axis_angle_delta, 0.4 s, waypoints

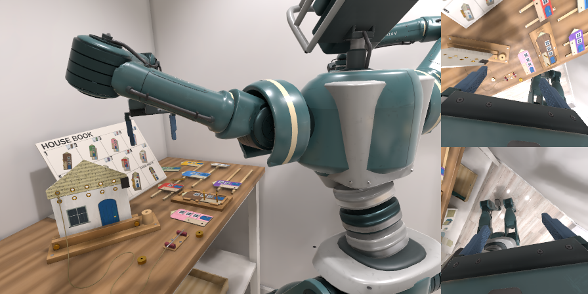R 250 -220 311, 0 0 -100, 0 -100 0, 110. L 364 406 268, 0 0 -100, 0 -100 0, 110. Base. Camera -390 498 438, 89 -36 -27, -39 -92 -5

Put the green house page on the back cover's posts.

right position: 0.0 0.0 0.0
left position: 0.0 0.0 0.0; rotation: -0.13 -0.99 -0.02 0.1
base: 7.0 -2.1 -11.4
